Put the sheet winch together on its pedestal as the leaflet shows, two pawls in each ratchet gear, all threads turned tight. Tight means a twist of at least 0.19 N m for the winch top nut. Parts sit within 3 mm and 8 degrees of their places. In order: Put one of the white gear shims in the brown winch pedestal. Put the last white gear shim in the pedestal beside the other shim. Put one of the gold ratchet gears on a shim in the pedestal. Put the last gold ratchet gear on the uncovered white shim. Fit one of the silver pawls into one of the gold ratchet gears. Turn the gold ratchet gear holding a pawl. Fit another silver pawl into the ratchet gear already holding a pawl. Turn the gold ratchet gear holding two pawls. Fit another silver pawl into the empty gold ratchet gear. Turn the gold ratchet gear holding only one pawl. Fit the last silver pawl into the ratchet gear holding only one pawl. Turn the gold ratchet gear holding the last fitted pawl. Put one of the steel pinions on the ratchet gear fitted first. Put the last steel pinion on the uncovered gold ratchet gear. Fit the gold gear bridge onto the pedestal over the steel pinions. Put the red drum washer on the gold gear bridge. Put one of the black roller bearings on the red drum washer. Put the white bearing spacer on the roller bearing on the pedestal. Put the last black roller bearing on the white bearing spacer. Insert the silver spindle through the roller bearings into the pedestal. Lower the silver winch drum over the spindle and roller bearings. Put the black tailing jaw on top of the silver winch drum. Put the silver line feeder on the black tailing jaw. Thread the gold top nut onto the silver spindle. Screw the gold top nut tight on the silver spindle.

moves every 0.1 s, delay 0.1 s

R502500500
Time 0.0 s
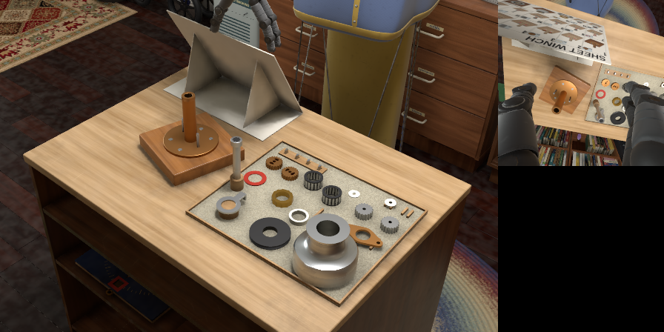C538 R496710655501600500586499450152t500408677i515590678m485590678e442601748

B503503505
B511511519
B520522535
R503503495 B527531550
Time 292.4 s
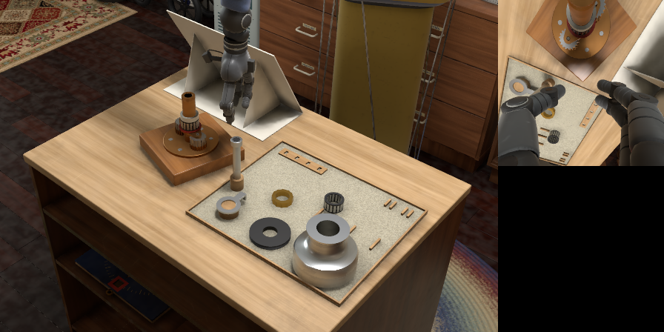C538 R495751622499600500533500594055t500461676i515538678m485538678e427622691

R545517472500503499500e526509454
R544517471e529510455
R544516470499502500500e530510457
R544515469499503500500e531511459
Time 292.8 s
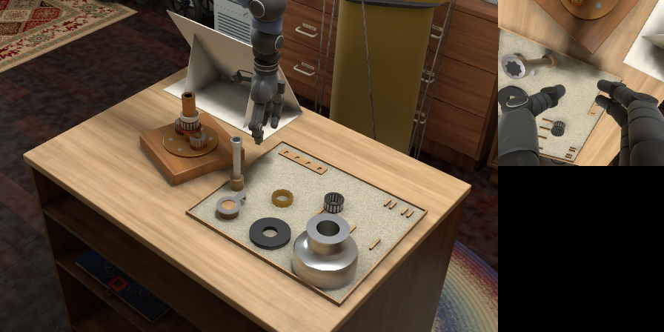C538 R514758609500600501536499593055t500461676i515538678m485538678e440626670

R543513467e534510460
R542514468499502500500e535511462
R542513466499502500500e536512464
R542513466499502500500e537512466
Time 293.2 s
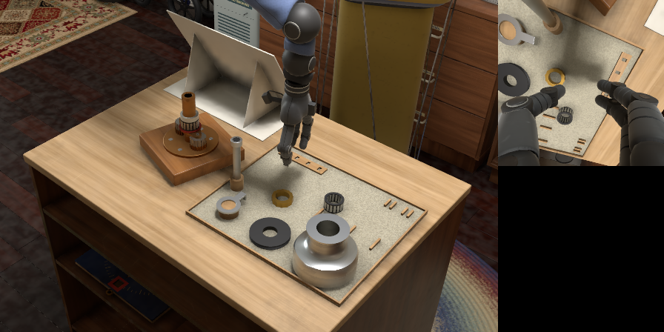C538 R532764594500600501540499592055t500461676i515538678m485538678e457630653

R542513466499502500500e538513468
R540512466499502500500e539512470
R535512469499502500500e536511474
R529513475
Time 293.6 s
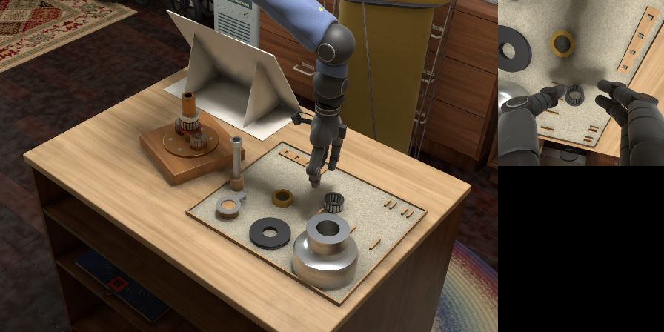C538 R549769579500600501543499590055t500461676i515538678m485538678e474635639

R519513485
R510510493
R504505498
hold
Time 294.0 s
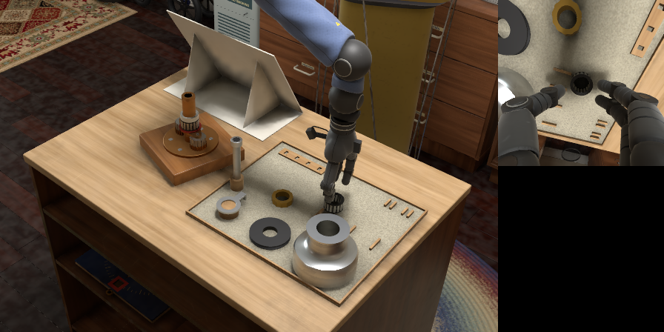C538 R554773575500600501543499590055t500461676i515538678m485538678e480639636

hold
hold
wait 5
R501504501
R501510501
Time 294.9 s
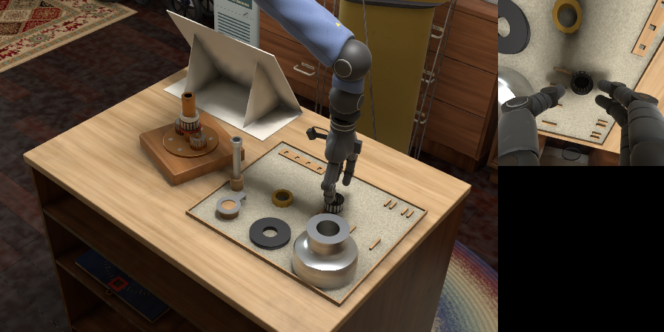C538 R554773575500600500543500590055t500461676i515538678m485538678e480639636

R501517501
R500520501
R500519502
R501516502
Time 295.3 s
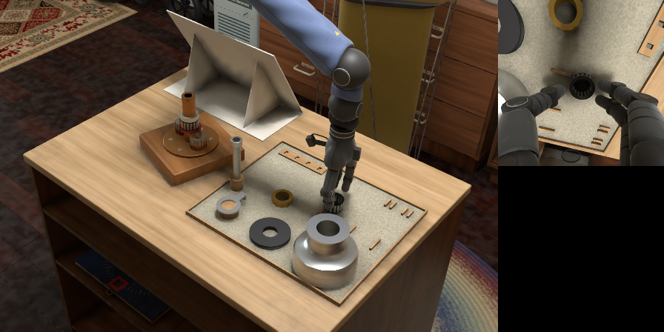C538 R554781575500600500543500590055t500461676i515538678m485538678e481645635

R501510501
R501505501
R500502501
hold
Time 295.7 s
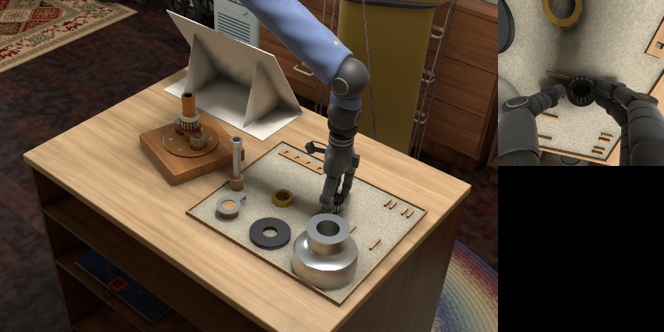C538 R554784575500600500543500590055t500461676i515538678m485538678e481646635

hold
hold
Rt500508500i500492500m500492500
Rt500512500i500488500m500488500
Rt500511500i500489500m500489500
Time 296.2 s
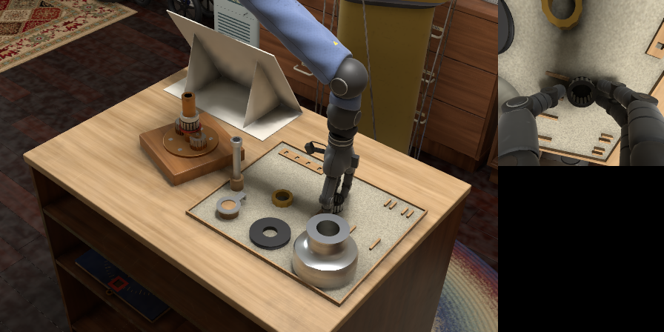C538 R554784575500600500543500590047t500465676i515534678m485534678e481646635

Rt500502499i500500499m500499499
Rt500508497i500496498m500495498
Rt500515494i500491496m500490496
Rt500515495i500489497m500488497
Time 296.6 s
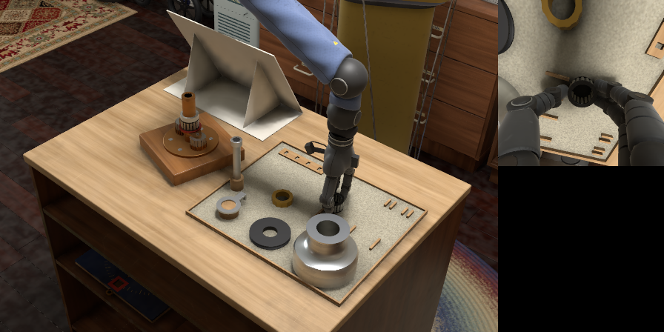C538 R553785575500600500543500590041t500468676i515531677m485532678e481647635

Rt500517495i500487497m500486496
hold
hold
R501498501
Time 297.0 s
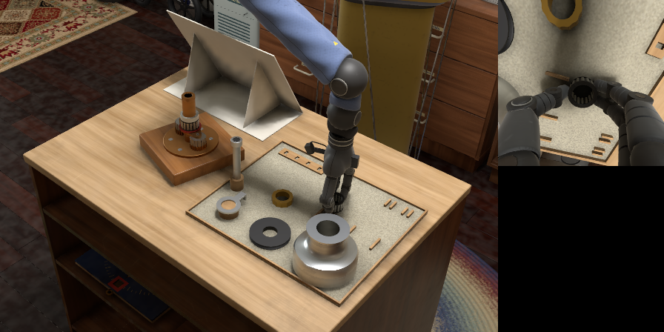C538 R554785575500600500543500590039t500469676i515530677m485532678e481647635

R500496501
R495489504
R487483509e486485507
R477476515
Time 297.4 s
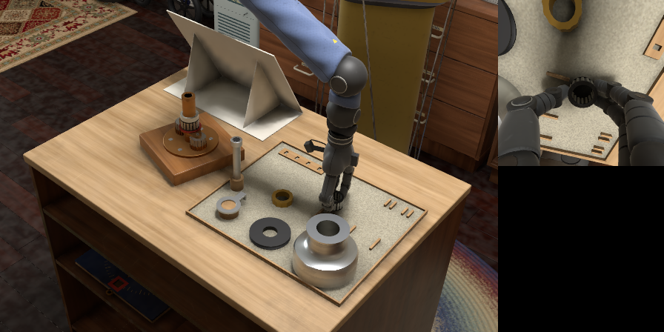C538 R552781576500600500543500590039t500469676i515530677m485532678e478643637

R468471521
R463468524
R461471526
R461471525e463478531
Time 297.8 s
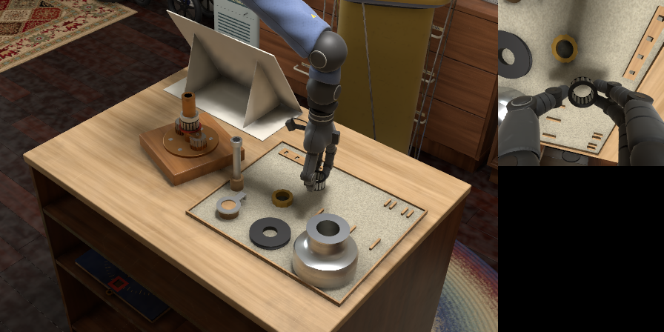C538 R537769585500600499543501590039t500469676i515530677m485532678e461634649

R461470524501501500500e464477533
R461470524e467478534
R460471525e468481536
R461469525e469482538
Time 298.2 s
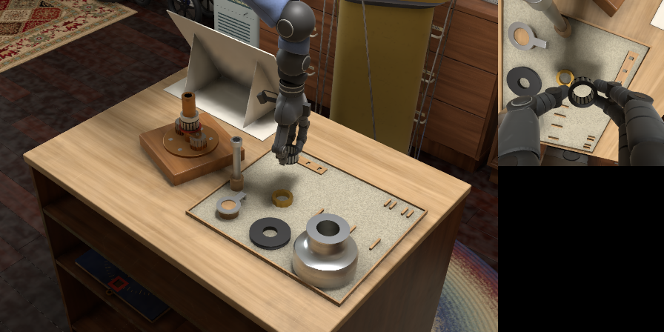C538 R520757595500600499543500590039t500469676i515530677m485532678e446625664

R461470525e469484540
R459474526e470487542
R458476526e472489543
R457481528e473492545
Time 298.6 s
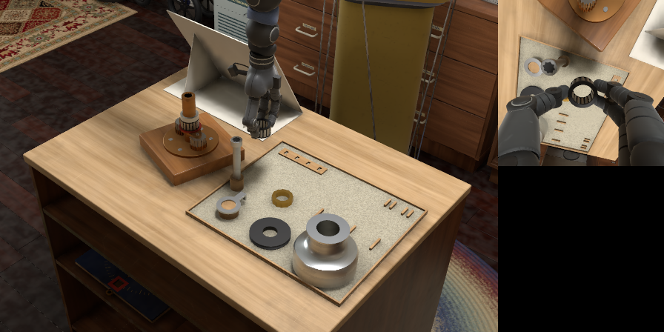C538 R502745606500600499543500590039t500469676i515530677m485532678e433619683

R456484528e475493546
R455485529
R455485529
R456487529
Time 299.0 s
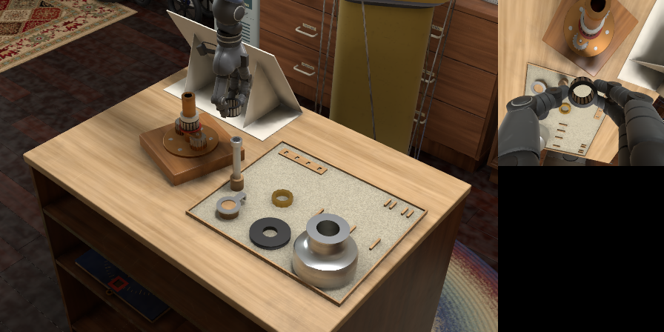C538 R482737618501600499543500590039t500469676i515530677m485532678e422617704

R456489528e482502548
R460494525e486503542
R466500522e489506535
R478504515
